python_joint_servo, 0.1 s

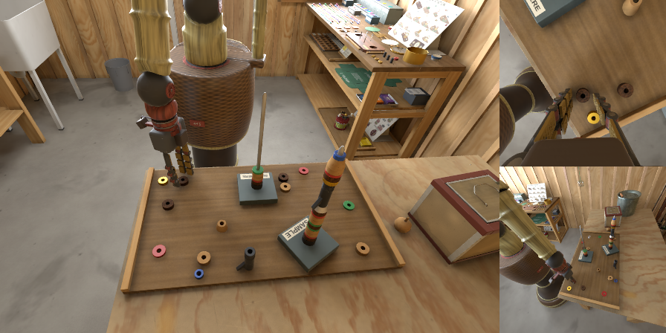R joints -4 24 29 108 13 18 -89, 501 51 45, 0 7 -100, 98 -17 -1, 46. Torso joints 266. Camera 1018 332 622, -72 -10 -69, -18 98 4
arm.servo_j([-0.065, 0.419, 0.506, 1.891, 0.233, 0.320, -1.553])
arm.gripper.move(0.046)
torso.move(0.266)

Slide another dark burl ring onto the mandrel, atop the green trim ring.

arm.servo_j([-0.065, 0.437, 0.515, 1.880, 0.240, 0.306, -1.561])
arm.gripper.move(0.027)
